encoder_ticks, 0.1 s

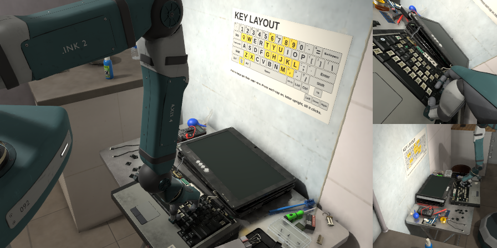R joints -43 73 116 -42 0, 351 292 28, -6 -5 -100, 73 68 -8, 15, tips 17 26 106, 17 68 107, 6 43 74. Torso joints 753. Base. Camera 387 -313 695, -4 86 -51, 100 5 0
1559,2879,3372,1569,2052,15,17,26,106,17,68,107,6,43,74,753,0,0,2048

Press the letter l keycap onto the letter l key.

1559,2881,3370,1569,2052,15,17,26,106,17,68,107,6,43,73,753,0,0,2048
